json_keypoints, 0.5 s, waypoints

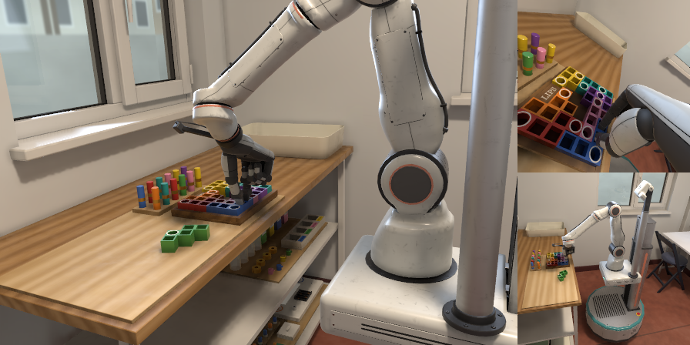R 493 -106 51, 3 -2 -100, -5 -100 1, 0, tips 21 52 176, 23 79 178, 9 64 89, -14 60 80, -31 60 72. Base. Camera -63 840 426, 46 -85 -27, -89 -46 -5
{"arm": {"points": [489.8, -103.8, 170.9, 493.6, -95.8, 50.8, 492.5, -115.7, 51.1], "thumb": [21.3, 52.2, 175.9], "index": [23.2, 78.8, 178.1], "middle": [9.3, 64.2, 89.1], "ring": [-14.1, 60.3, 79.7], "little": [-31.3, 59.7, 72.3]}, "base": [0.0, 0.0, 0.000]}

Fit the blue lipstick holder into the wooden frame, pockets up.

{"arm": {"points": [490.9, -97.0, 194.0, 494.5, -89.5, 73.8, 493.6, -109.4, 74.2], "thumb": [21.3, 51.7, 175.9], "index": [22.5, 81.4, 178.0], "middle": [9.3, 63.2, 95.1], "ring": [-14.1, 57.8, 83.2], "little": [-30.8, 57.7, 76.8]}, "base": [-0.1, 0.1, 0.000]}
